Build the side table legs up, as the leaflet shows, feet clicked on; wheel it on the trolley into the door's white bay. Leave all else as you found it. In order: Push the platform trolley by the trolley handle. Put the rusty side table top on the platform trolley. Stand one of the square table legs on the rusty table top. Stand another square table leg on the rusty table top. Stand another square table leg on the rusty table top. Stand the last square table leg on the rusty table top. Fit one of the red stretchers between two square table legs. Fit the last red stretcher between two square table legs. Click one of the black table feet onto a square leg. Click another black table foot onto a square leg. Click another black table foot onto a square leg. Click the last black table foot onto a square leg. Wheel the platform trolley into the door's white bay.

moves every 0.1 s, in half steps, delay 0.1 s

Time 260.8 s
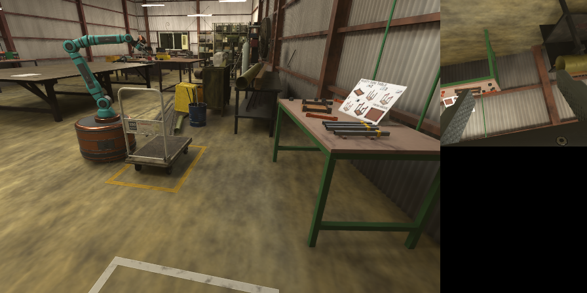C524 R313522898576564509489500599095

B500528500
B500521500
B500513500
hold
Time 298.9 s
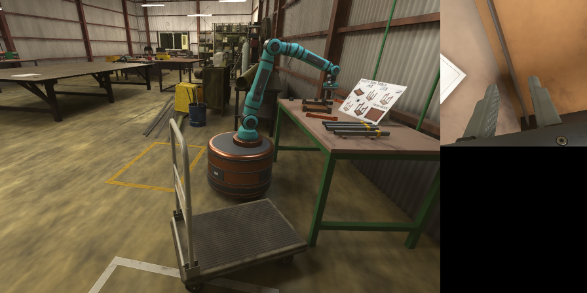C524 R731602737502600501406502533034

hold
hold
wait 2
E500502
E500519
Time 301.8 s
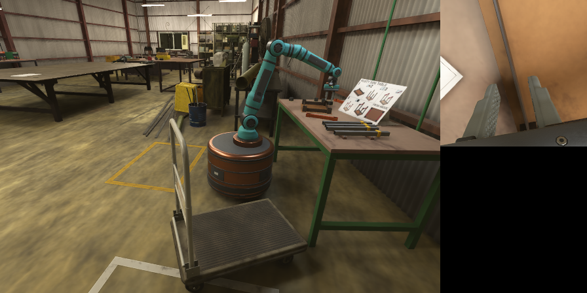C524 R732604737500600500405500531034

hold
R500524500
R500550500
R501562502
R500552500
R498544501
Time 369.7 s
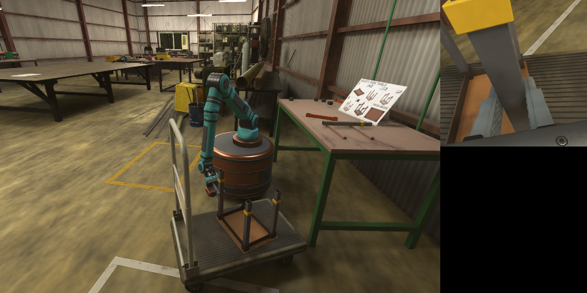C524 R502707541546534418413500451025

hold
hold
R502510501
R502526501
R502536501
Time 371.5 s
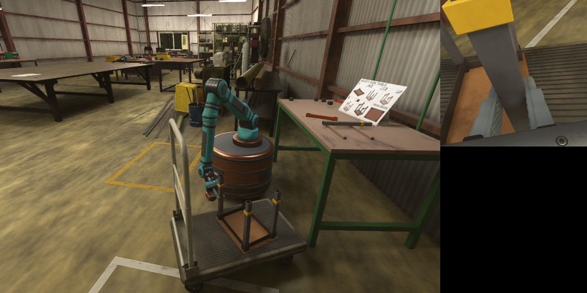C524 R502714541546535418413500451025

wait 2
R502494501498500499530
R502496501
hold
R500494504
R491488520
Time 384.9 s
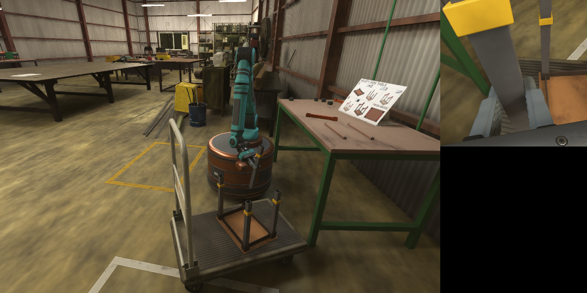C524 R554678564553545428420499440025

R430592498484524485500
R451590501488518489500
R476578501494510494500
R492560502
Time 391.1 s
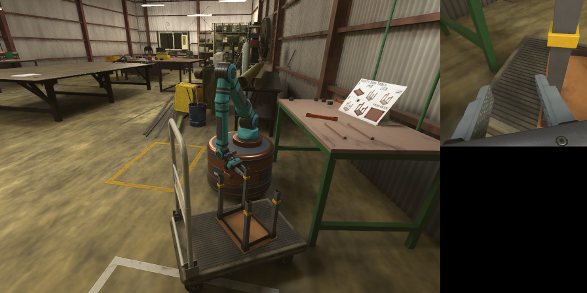C524 R545696588570542443442488419050

R552444514492460520500
R559438508490460522500
R567432503487462523500
R574428500484464523500
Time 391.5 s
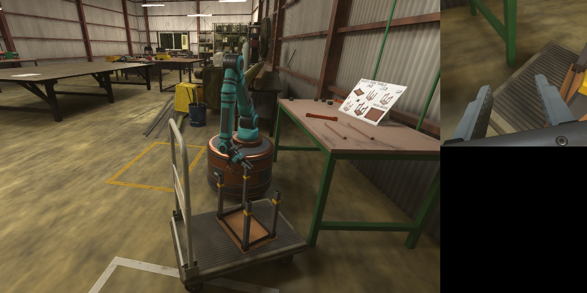C524 R554687590576549457463478410050

R578424497480466522500
R580420497479466521500
R582420500476466522500
R584418503475468520500
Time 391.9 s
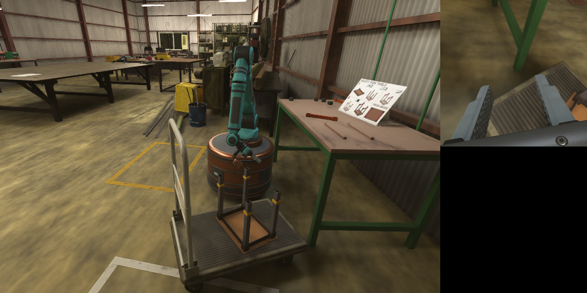C524 R568674589577556468488463408050

R585420506474468519500
R584418508472468517500
R586420513471468517500
R584420519472468517500
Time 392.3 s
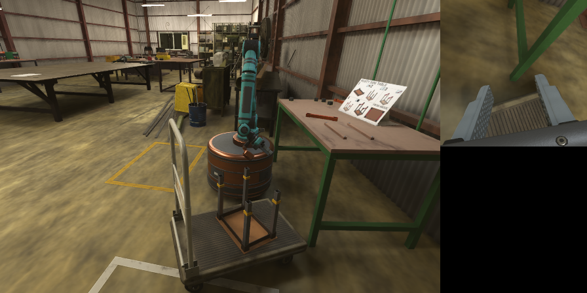C524 R584659590575560474513448416050

R584424528473470515500
R582424532472468513500
R580426537472468514500
R578428541472468514500
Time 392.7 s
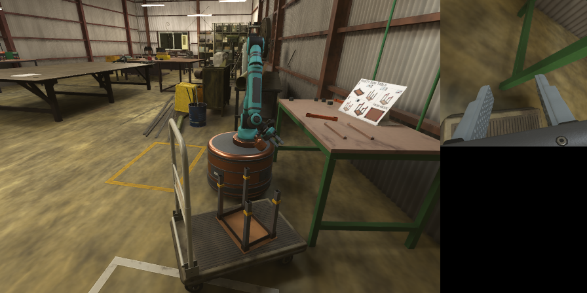C524 R600645595574564478534437431050

R578430545472468514500
R577432550471468514500
R575434554470468514500
R572438558472468514500
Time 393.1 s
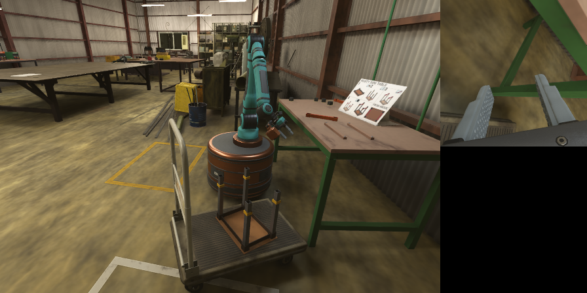C524 R616632604571568481555430455050

R569440560473468514500
R569442562471468514500
R567446564472468515500
R564448565472470515500
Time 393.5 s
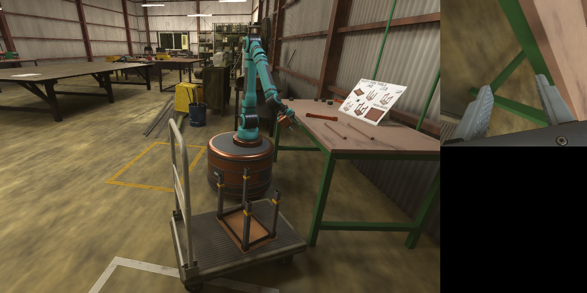C524 R629621616567572482569430481050

R564452566471470516500
R563452568470470515500
R564456569471468514500
R563460569472468516500
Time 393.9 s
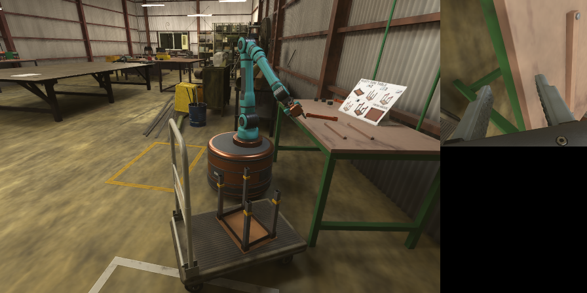C524 R640614626563575481577436505050

R561466567474468515500
R563472565475468516500
R563476565475466516500
R564480565475466517500
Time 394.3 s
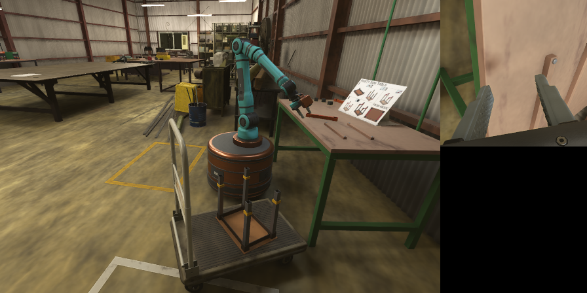C524 R652608638559578480579448531050

R565482565475466518500
R565486565477466518500
R567490563478466517500
R566492563478466519500
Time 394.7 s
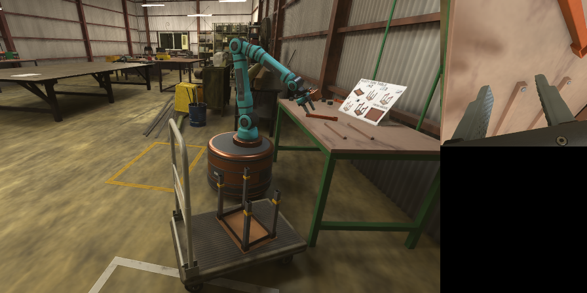C524 R666605652553582480574466558050

R566494564476466517500
R567494564476466519500
R567494563476468519500
R564496561478470520500
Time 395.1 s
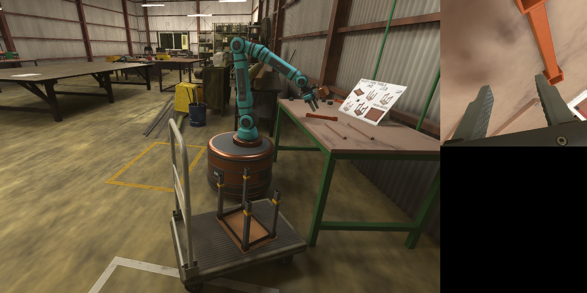C524 R678604663548585477563485576050

R553496552481474518500
R540496540485480514500
R523496523490488507500
hold
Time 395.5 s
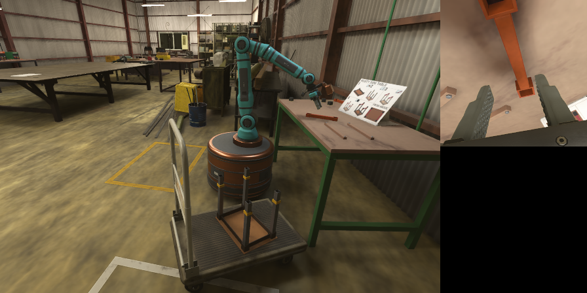C524 R686604671543587474553499585050

hold
hold
hold
hold
R497500499
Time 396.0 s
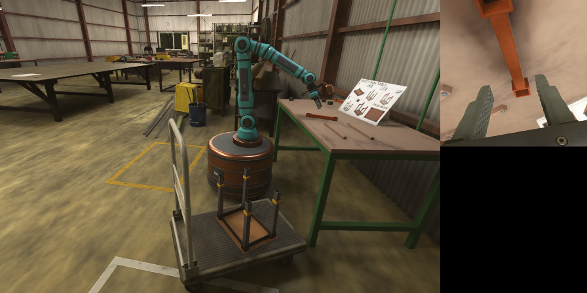C524 R687604672543586474552500585050

hold
hold
hold
R503520498
R510542494
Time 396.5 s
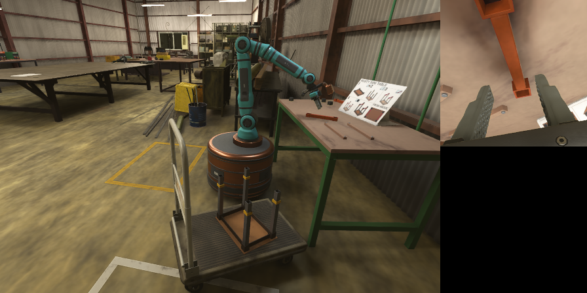C524 R687605671543586474552500585050

R516554492
R515548493
R510538494
R507530496
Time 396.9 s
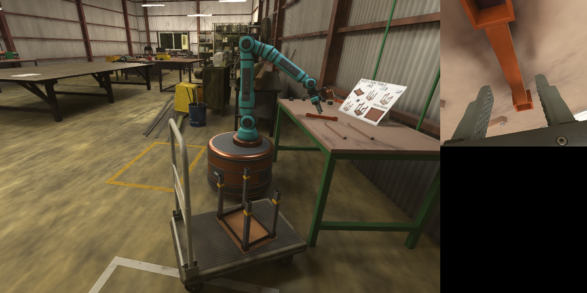C524 R690614670543587474552500585050

R507524496
R505522497
R505522497
R505520497
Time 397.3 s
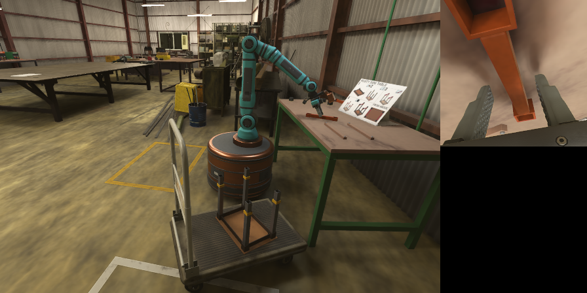C524 R691619669543586474552500585050

R503514498
hold
hold
hold
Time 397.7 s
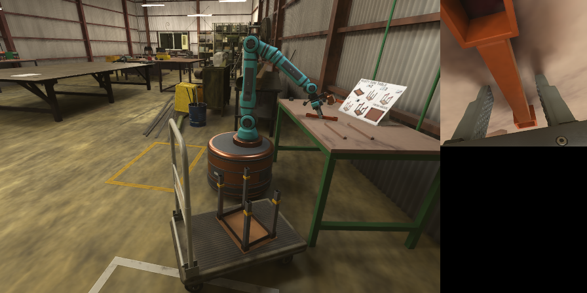C524 R692621669543586474552500585050

R498496501500500500460
R498498501500500500460
R498498501500500500461
hold
hold
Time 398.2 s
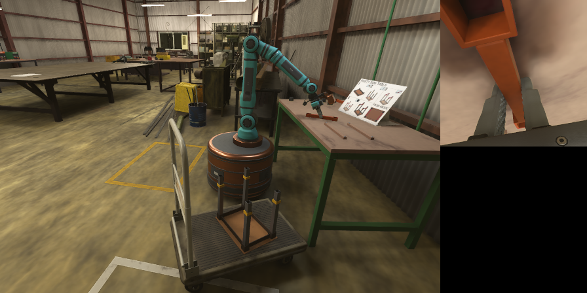C524 R692621669543587474552500585018

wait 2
R500498500
R500484500
R500462500
R498440501
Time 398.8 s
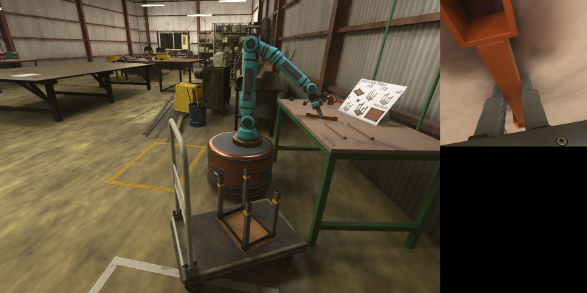C524 R692621669543587474552500585018

R496428500
R498438501
hold
hold
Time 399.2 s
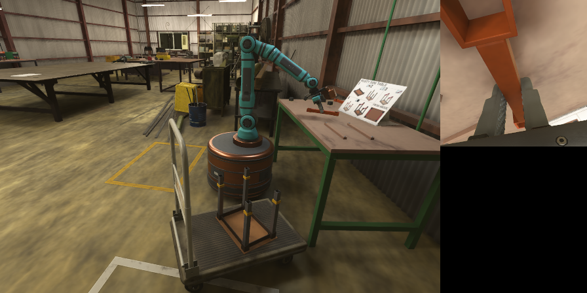C524 R692609669543587474552500585018

R500496500
hold
hold
R477494477499508498500
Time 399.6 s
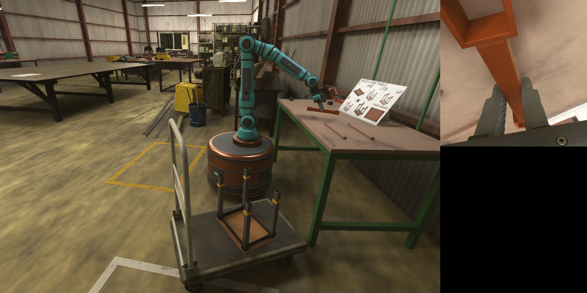C524 R692609669543587474552500585018

R454492451497518495500
R429490424496528493500
R418490411494534494500
R411490404494536495500
